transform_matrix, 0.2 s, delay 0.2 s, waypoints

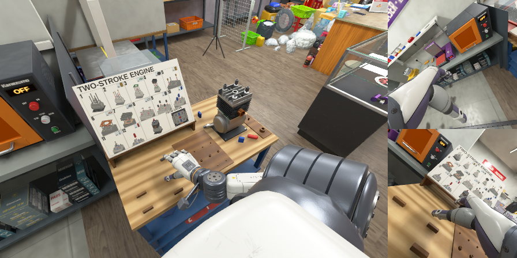R 413 -249 74, 49 -2 -87, 87 -2 49, 36, tips 65 40 117, 18 113 121, 4 68 118, -11 76 118, -33 76 106. L 394 467 515, 0 0 -100, -100 0 0, 96, tips 15 12 123, 21 -106 124, 4 -106 125, -13 -107 122, -28 -104 102. Base. Head -44 47. Camera 107 -55 686, 49 -48 -73, -70 -72 0
right matrix: 0.028 0.872 0.489 0.413 1.000 -0.023 -0.017 -0.249 -0.003 0.489 -0.872 0.074; gripper: 0.036; thumb: 0.065 0.040 0.117; index: 0.018 0.113 0.121; middle: 0.004 0.068 0.118; ring: -0.011 0.076 0.118; little: -0.033 0.076 0.106
left matrix: -0.001 -1.000 0.000 0.394 -1.000 0.001 0.000 0.467 0.000 0.000 -1.000 0.515; gripper: 0.096; thumb: 0.015 0.012 0.123; index: 0.021 -0.106 0.124; middle: 0.004 -0.106 0.125; ring: -0.013 -0.107 0.122; little: -0.028 -0.104 0.102
base: 0.000 0.000 0.000
head: -0.770 0.819

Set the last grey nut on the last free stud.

right matrix: 0.029 0.878 0.478 0.413 1.000 -0.024 -0.017 -0.249 -0.003 0.479 -0.878 0.074; gripper: 0.071; thumb: 0.015 -0.012 0.123; index: 0.016 0.107 0.123; middle: 0.006 0.043 0.075; ring: -0.010 0.039 0.067; little: -0.021 0.039 0.062
left matrix: -0.001 -1.000 0.000 0.394 -1.000 0.001 0.000 0.468 0.000 0.000 -1.000 0.515
head: -0.762 0.820
